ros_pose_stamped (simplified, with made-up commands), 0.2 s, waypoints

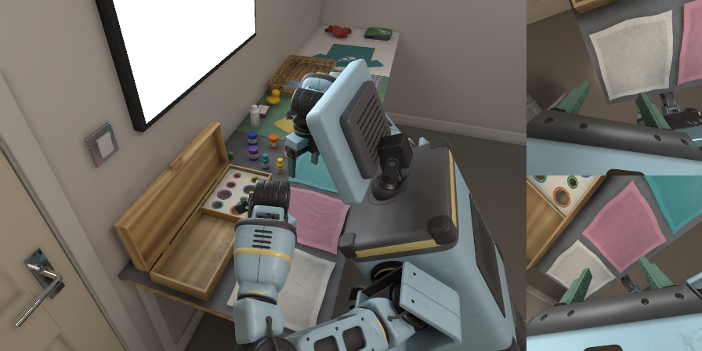R 392 -94 256, 0 0 -100, -48 -88 0, 84. L 380 216 204, 0 0 -100, -47 -88 0, 85. Base. Camera 207 698 899, 28 -71 -64, -93 -36 -2
right_pose: {position: {x: 0.3920, y: -0.0937, z: 0.2560}, orientation: {x: 0.969, y: -0.248, z: -0.002, w: 0.000}}
right_gripper: {position: 0.0844}
left_pose: {position: {x: 0.3800, y: 0.2164, z: 0.2037}, orientation: {x: -0.970, y: 0.243, z: 0.001, w: 0.000}}
left_gripper: {position: 0.0849}
base: {forward: 0.0000, left: 0.0000, turn_left: 0.000}

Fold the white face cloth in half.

right_pose: {position: {x: 0.3888, y: -0.0750, z: 0.2310}, orientation: {x: 0.949, y: -0.315, z: -0.002, w: 0.000}}
right_gripper: {position: 0.0794}
left_pose: {position: {x: 0.3794, y: 0.2195, z: 0.1857}, orientation: {x: -0.951, y: 0.311, z: 0.001, w: 0.000}}
left_gripper: {position: 0.0799}
